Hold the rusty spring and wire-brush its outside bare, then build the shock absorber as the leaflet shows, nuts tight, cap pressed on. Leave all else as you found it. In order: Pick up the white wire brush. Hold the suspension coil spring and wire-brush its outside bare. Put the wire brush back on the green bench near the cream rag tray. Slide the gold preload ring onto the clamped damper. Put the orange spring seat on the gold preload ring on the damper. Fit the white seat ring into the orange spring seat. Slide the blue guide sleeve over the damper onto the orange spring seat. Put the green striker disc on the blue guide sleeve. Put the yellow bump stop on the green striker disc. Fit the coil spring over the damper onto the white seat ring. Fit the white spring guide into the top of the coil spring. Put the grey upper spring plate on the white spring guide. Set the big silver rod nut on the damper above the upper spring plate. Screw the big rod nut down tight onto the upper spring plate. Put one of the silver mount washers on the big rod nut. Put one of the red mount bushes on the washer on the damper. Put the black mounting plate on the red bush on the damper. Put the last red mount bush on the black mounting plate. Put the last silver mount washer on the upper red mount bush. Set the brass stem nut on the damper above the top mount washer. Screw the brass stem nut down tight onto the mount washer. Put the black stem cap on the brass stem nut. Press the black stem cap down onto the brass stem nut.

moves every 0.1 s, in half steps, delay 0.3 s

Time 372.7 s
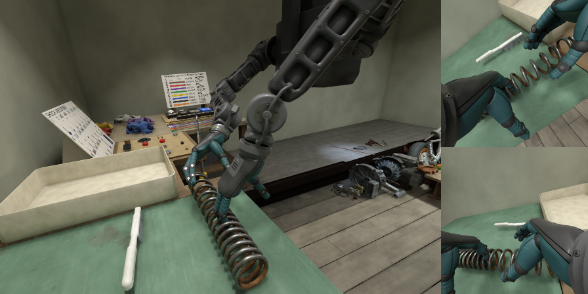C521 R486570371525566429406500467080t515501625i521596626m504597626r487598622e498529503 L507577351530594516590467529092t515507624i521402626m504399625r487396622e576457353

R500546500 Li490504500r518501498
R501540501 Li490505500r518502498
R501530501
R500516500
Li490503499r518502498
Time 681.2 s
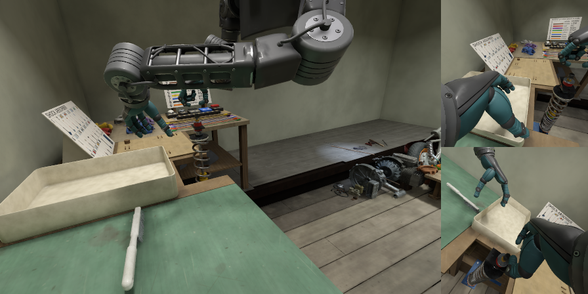C521 R471532442500600500407500462016t517525606i517569608m506543574r490540566e503516537 L449540394530587540579500439091t515506624i521401625m504400625r487401621e541497356

hold
Rt513507503i499509505m500500506r500500502
Rt536524500i500531509m499510531r500499516
Rt547543489i504557501m497553551r497525548
Rt537556475i507557489m498597530r493576547
Rt507558466i508542481m500599496r493598519
Rt491541473i507519486m501561476r495581484
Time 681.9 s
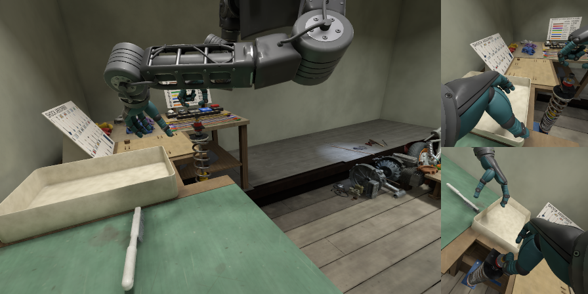C521 R471532442500600500407500462015t541537610i516589616m505546594r490539575e502516537 L449540394530587540579500439091t515506624i521401625m504400625r487401621e541497356

Rt486521487i504508492
Rm500506493
R500498500t495501502m500503496r500504496
R500490500499500501500t498501500
R499482499497500506500m500502498
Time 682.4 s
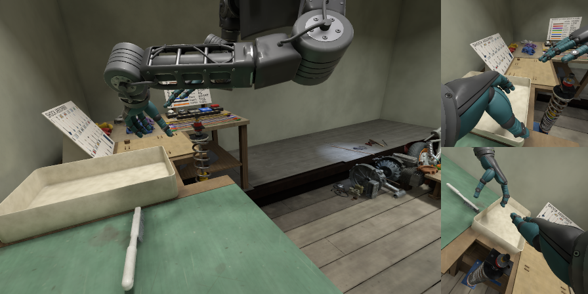C521 R471532442500600500407500462028t559603574i526642598m504650607r482643600e502516537 L449540394530587540579500439091t515506624i521401625m504400625r487401621e541497356

R496488496494500514500
R492504491491500525500e491494523
R489520491487500532500t501499500m500502497e493490535
R489528491484500538500m500502497e498490538
R489534491484500538500t499500500
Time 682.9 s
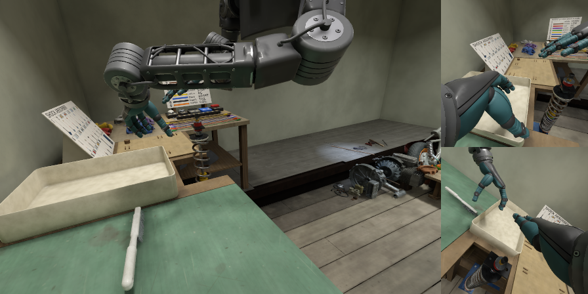C521 R471529442494600498407494462028t556604574i526643597m504652604r482645597e502516538 L449540394530587540579500439091t515506624i521401625m504400625r487401621e541497356

R490536490484500538500t499500500m500502497
R487536490484500538500
R487536490484500538500
R487534490484498535500
R489532491487498532500m500503497
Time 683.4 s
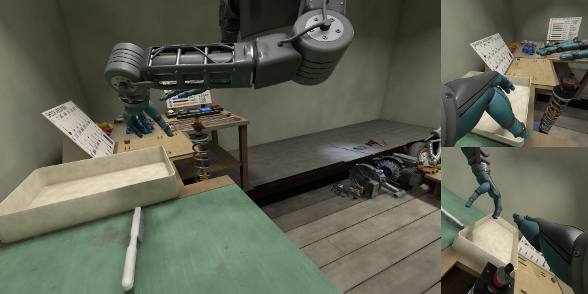C521 R466537438458589484417455467028t555604574i526643597m504652605r482645597e502513546 L449540394530587540579500439091t515506624i521401625m504400625r487401621e541496356

R492534494490500524500e492502489
R494538494493500515500m500503496
R494534497m500502497
R500526500499500501500m500500499
R501514501m500499501
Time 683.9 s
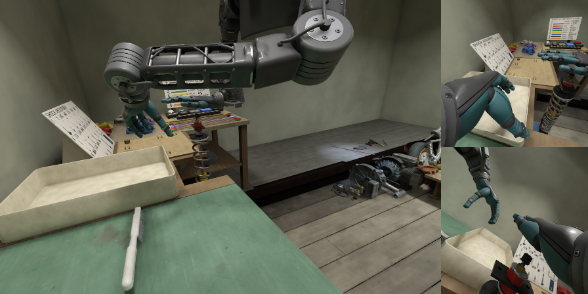C521 R462546436435572474434430473029t555604574i526643597m504653602r482645597e501513545 L449540394530587540579500439091t515506624i521401625m504400625r487401621e541496356

Rm500499501
hold
hold
R500508500
R500516500
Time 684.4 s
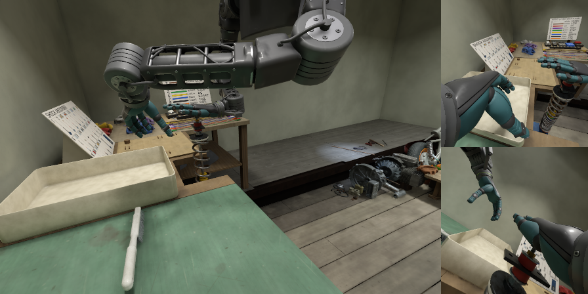C521 R462551435434570473435429474029t555604574i526643597m504653602r482645597e501514544 L449540394530587540579500439091t515506624i521401625m504400625r487401621e541496356

R500522500
R500524500
R501524501
R503530503
R504536504
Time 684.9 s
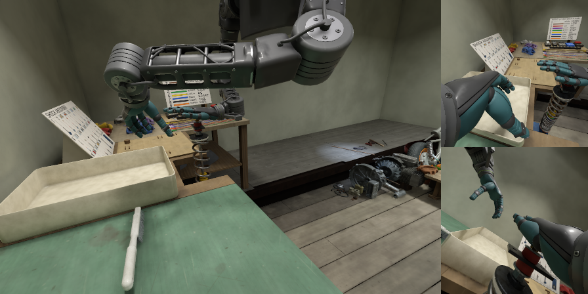C521 R462554435434570473435428474029t555604574i526643597m504653602r482645597e502514543 L449540394530587540579500439091t515506624i521401625m504400625r487401621e541496356

R504542504501500501500
hold
hold
hold
hold
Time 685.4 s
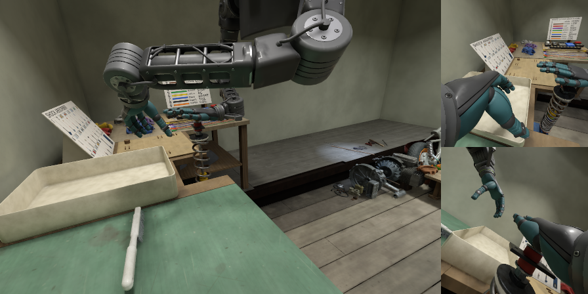C521 R462555435435571473434430473029t555604574i526643597m504653602r482645597e502514543 L449540394530587540579500439091t515506624i521401625m504400625r487401621e541496356

R501528504
R500514503
R499492501
R499468501
R503448500e491494508
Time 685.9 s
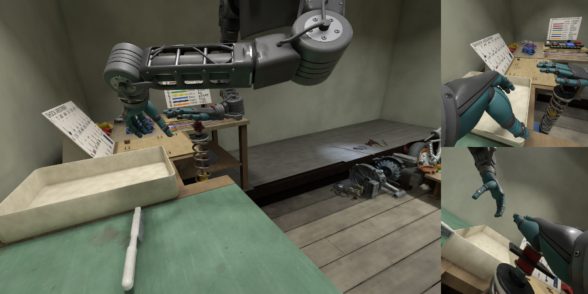C521 R462555435436573473433431472029t555604574i526643597m504653602r482645597e502514544 L449540394530587540579500439091t515506624i521401625m504400625r487401621e541497356

R513440504
R531438514
R551440520
R558444525
R553450523
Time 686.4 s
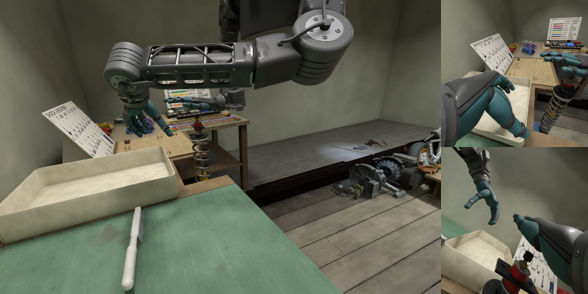C521 R466542437434570473435429473029t555604574i526643597m504653602r482645597e502513547 L449540394530587540579500439091t515506624i521401625m504400625r487401621e541496356

R541464516
R525476509
hold
R501498501
hold
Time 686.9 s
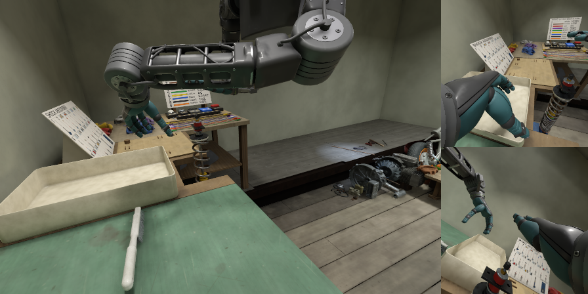C521 R477531442434570473435429474029t555604574i526643597m504653602r482645597e507512551 L449540394530587540579500439091t515506624i521401625m504400625r487401621e541496356

R500500500
R501500501
R503494511
R504486527e491490523
R508474551
R512464569
R515460578
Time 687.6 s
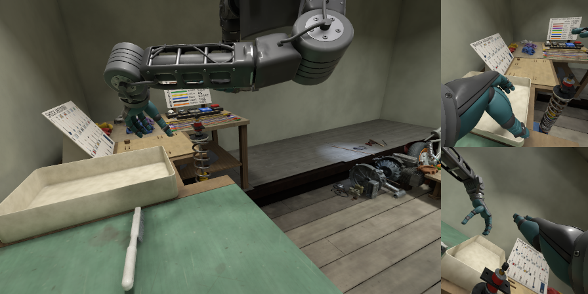C521 R479529444434570473435429474029t555604574i526643597m504653602r482645597e507511554 L449540394530587540579500439091t515506624i521401625m504400625r487401621e541496356

R512460575
R508470557
R507482535
R504492516
R501498504
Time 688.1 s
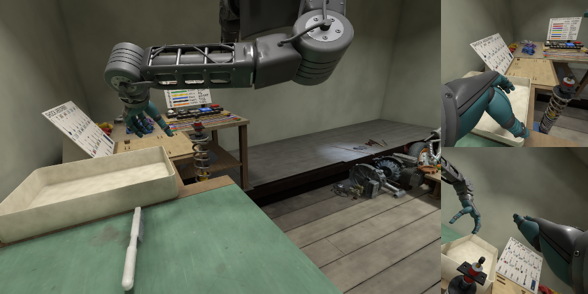C521 R482519462434570473435429473029t555604574i526643597m504653602r482645597e506501572 L449540394530587540579500439091t515506624i521401625m504400625r487401621e541497356

hold
hold
hold
hold
hold
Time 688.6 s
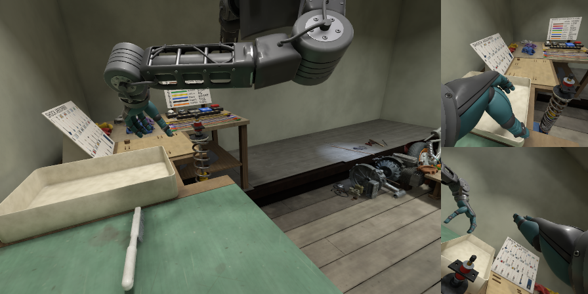C521 R482517465434570473435429474029t555604574i526643597m504653602r482645597e506499573 L449540394530587540579500439091t515506624i521401625m504400625r487401621e541497356

hold
hold
hold
hold
hold
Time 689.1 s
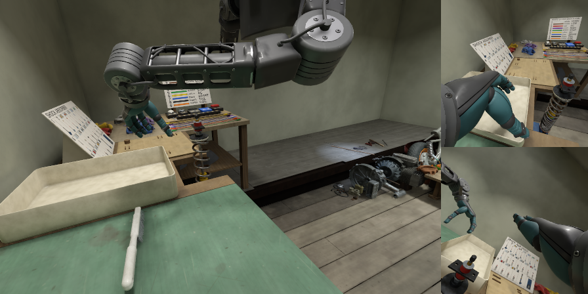C521 R482517465434570473435429474029t555604574i526643597m504653602r482645597e506499573 L449540394530587540579500439091t515506624i521401625m504400625r487401621e541497356

done
